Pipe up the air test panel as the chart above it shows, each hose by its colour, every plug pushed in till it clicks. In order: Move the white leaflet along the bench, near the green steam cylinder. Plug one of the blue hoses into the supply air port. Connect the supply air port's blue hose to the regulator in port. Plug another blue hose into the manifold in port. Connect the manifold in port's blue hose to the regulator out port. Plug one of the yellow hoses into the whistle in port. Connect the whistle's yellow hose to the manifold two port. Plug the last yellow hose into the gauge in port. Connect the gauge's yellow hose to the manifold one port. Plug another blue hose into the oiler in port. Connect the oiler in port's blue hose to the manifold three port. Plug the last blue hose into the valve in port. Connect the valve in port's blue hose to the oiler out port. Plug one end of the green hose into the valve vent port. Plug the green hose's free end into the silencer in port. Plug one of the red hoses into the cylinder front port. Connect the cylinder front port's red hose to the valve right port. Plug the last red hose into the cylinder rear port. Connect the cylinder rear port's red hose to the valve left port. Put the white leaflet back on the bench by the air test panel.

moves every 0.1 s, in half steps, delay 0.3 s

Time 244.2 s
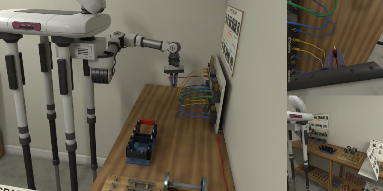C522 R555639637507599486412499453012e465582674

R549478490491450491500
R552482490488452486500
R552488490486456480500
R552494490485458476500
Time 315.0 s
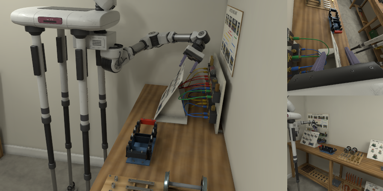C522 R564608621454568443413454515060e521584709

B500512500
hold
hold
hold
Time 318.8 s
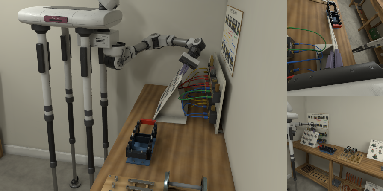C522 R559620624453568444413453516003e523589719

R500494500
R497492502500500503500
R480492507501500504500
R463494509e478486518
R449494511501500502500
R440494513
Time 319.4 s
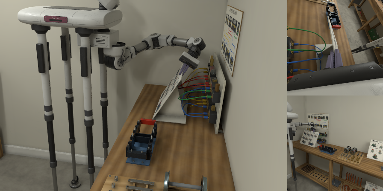C522 R557619624452567443414452516003e522589720

R438498512
R438498512501498502500
R440500513
R446500514e462490522
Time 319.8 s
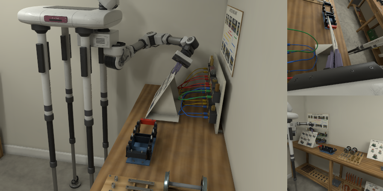C522 R545618627452567443414452516003e514588727

R455502510
R465504505
R475504506
R482504505
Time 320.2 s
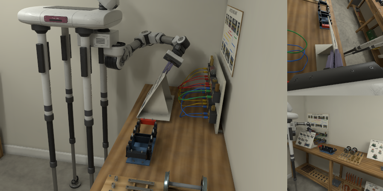C522 R534619629453566442414452515003e506587733

hold
hold
R500498500
hold
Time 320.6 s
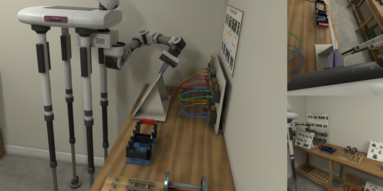C522 R529620630452567443414452515003e503587734

R500498500504500502500
R507500500
R513502498
R519502496
R525502494501498502500
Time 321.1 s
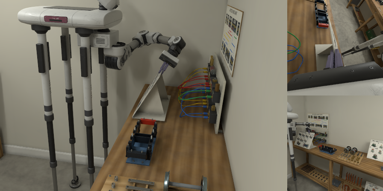C522 R530620630452567443414451515003e504587734

R530502494502498503500
R534502493
R541502493
R547500491e530494476
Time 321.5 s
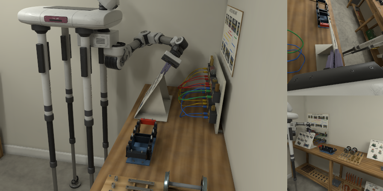C522 R534620629452567443414450514003e508588732

R549498493
R549498493503498500500
R545500490
R539500492
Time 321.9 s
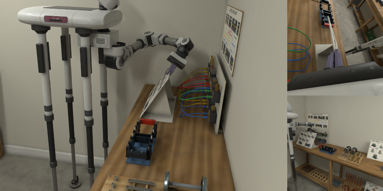C522 R544621627451567443415450514003e514587727

R534500496
R531498495500498500500
R524498495
R518500497
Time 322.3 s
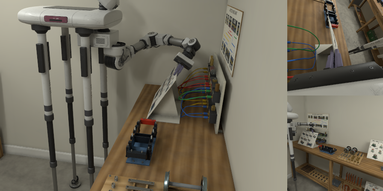C522 R553621625451567444415449513003e520588722

hold
hold
hold
hold
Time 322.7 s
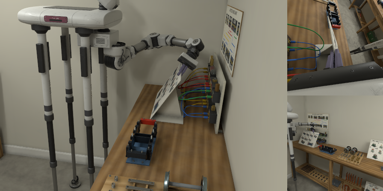C522 R557620624452566443415449512003e522589720

hold
hold
R492502503499502498514
R482502505
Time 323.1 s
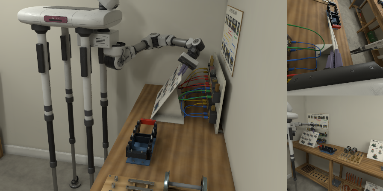C522 R558620624452567443415449512003e522589720

R469502507
R459500507e473492521
R453500506
R451500507
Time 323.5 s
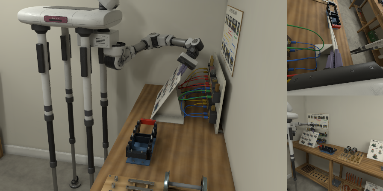C522 R555621625452567443414450513015e520589723

R457500508
R464500508
R470500506498502501500
R477502506
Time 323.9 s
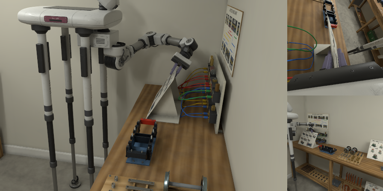C522 R545621626452567443414450513017e513588728

R486502505
R495502503
R500500503498500501500
hold
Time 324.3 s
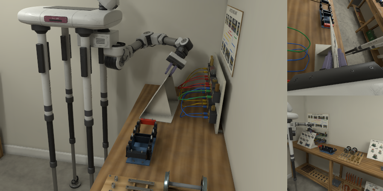C522 R539621628452566443415450514017e510588730

R500500500
hold
R500500500500502500500
R500500500500504500500
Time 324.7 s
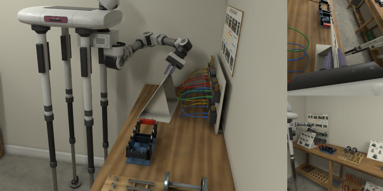C522 R539621628451566442415450515017e510589730

R502500499500508500500
R503500500500510500500
R503500500500512500500
R503500500500510500500
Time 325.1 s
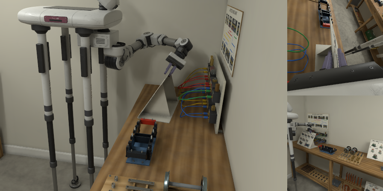C522 R539621628450566444415450517017e512589730

R503500500500508500500
R501500502502506499500
hold
R500500500500500500500
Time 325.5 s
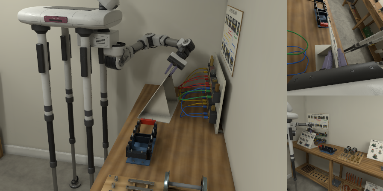C522 R540621628445566448417450524017e515590728

R500500500500500500483
hold
hold
hold
R502500499e498496501
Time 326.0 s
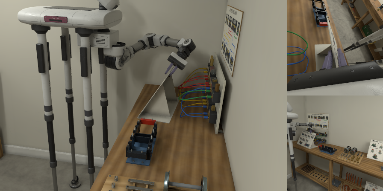C522 R540621629445566449417450524011e515590727

R506500498e502492496
R512500496
R523498494498500501500
R529498492
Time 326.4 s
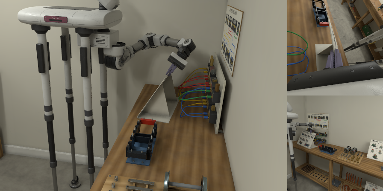C522 R540622628445566449417450524003e515589727

R530500491
R530500491
R530500491498500501500
R532500490498498501500
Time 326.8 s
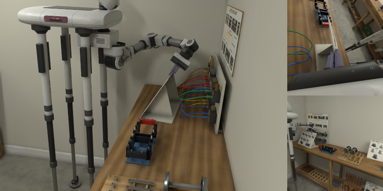C522 R546622627445566449417450524003e519590724

R533500491497496500500
R533500491
R533500491499498498500
R533500491499498498500
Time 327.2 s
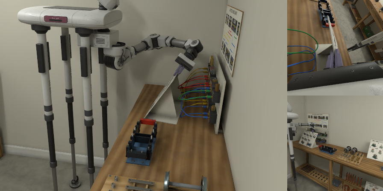C522 R553621625446566447417449522003e523590720

R531500495498496497500e511496488
R530500498498496497500
R525500497498498497500
R519500499498498497500
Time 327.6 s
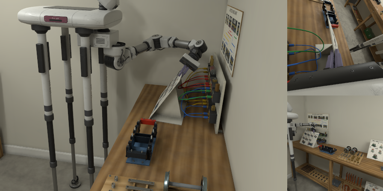C522 R560621623447565446416449519003e526590717

hold
R504500499
hold
hold
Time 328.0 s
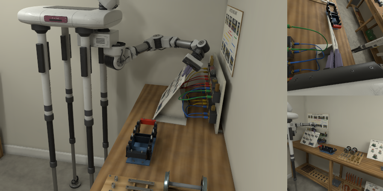C522 R563621623449566444416449517003e527590716

R507500500
R514500500
R520500498498500497500
R527500496
R529500496499500496500
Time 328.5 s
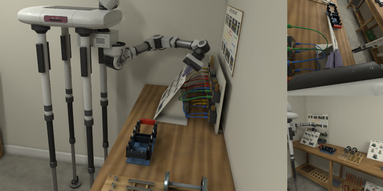C522 R565621623449565444416449517003e528591715

R528500498
R522498497499500496500
R516498498
R510498500498500497500
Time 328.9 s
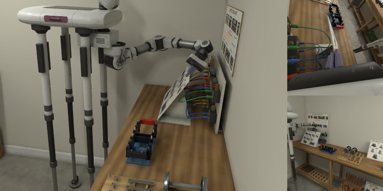C522 R570621622450565444416449516003e530591712

hold
hold
hold
R494500499
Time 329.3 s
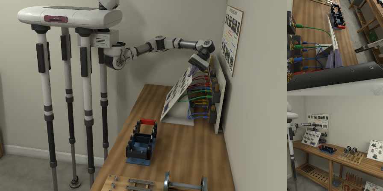C522 R572621622451566443415450515003e531592711

R488500501499500496500
R485498503
R485498503499500498540
R491498501499500498540
R498498501499500498540
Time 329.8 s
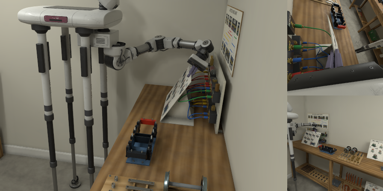C522 R570622623452566443414451515003e530591713

R501498502499500498540
R500498500499500498540
R500500500500500500540
R500502500500500500533
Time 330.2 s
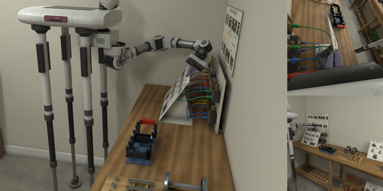C522 R569621623452566443414451515012e529591714

hold
R500500500
hold
hold
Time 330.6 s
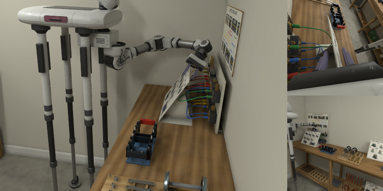C522 R569621623452566442414451515043e529591714

hold
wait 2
R507492507
R514480517
R521470527e498480494
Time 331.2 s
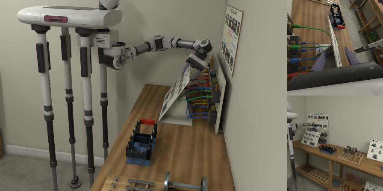C522 R569621623452566442414451515060e529591714

R525464532e500482493
R524454527e502480489
R515448521500500497500
R492452516500500490500
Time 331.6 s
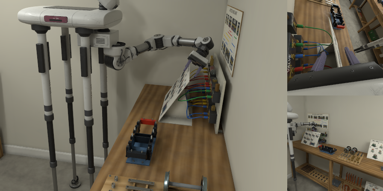C522 R573615628452566442414451515060e529588713

R468458513497500482500
R449466511494500475500
R442472512494500470500
R439476511495502469500
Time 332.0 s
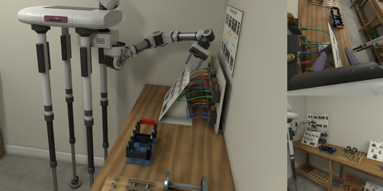C522 R570604632459570442410460516060e525583715

R436476511495502469500
R436474511494500470500e424486549
R439474511494500470500
R448478510495500476500
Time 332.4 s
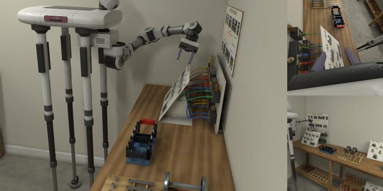C522 R557599634476576439403483517060e510580727

R462486505497500482500
R480492502
R494498502499502498500
R500500500
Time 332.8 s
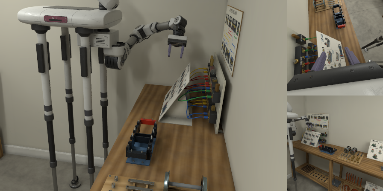C522 R547595636489577437401499517060e496578735

R502500499500500500500
hold
hold
hold
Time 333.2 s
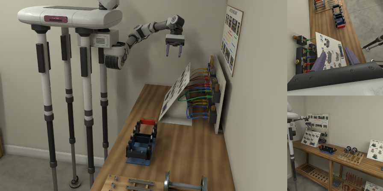C522 R547595636489577437402500517060e496579735

hold
hold
hold
hold
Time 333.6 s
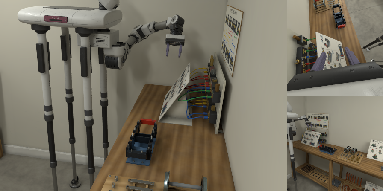C522 R547595636489577437402500517060e496579735

hold
hold
hold
hold
